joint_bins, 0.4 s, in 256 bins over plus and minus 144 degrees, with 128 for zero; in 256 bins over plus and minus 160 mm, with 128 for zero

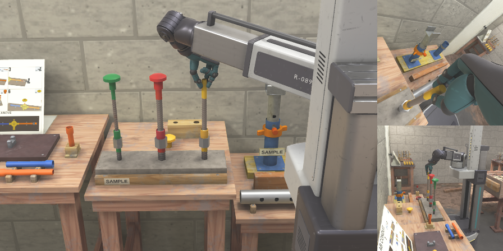R joints -53 98 152 -37 -112 105, 494 404 1085, 0 -2 -100, 46 -89 2, 8, tips 14 34 121, 23 57 122, 7 56 123, -8 28 64, -17 31 56. Torso joints 695. Base. Camera -830 449 1566, 90 1 -43, 0 -100 -2

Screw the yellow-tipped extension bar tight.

128 128 127 128 128 129 0 128 128 128 128 128 128 128 128 128 128 128 128 128 128 128 128 128 128 128
